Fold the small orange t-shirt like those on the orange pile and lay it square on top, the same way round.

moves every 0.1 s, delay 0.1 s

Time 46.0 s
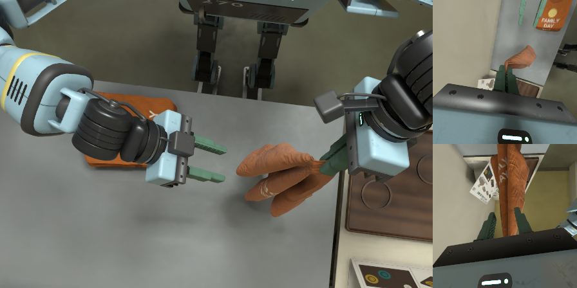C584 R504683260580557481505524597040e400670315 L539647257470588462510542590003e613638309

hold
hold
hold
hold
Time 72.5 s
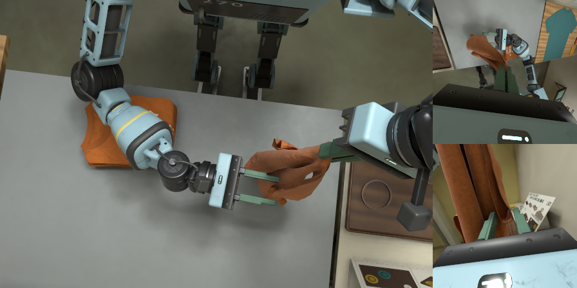C584 R533719249597485482481495402037e429749314 L539647262456590496414459532003e610648298

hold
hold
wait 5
R504499498500500500492
R507498496500500500483
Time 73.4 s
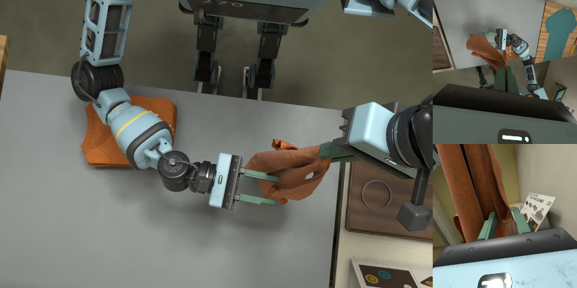C584 R533719249597485482481495402036e429749314 L539647262456590496414459532003e610648298

R507499497
R505499498
hold
hold
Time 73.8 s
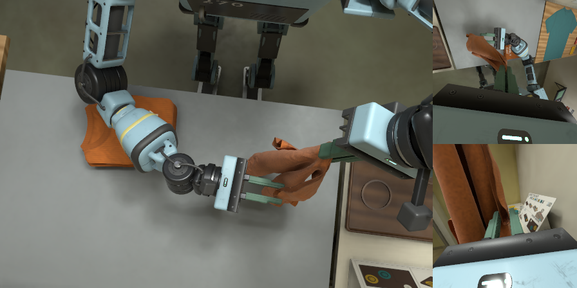C584 R535718247597485482481495402020e432748313 L539647262456590496414459532003e610648297

R500501500500500500490
hold
R500500500
hold
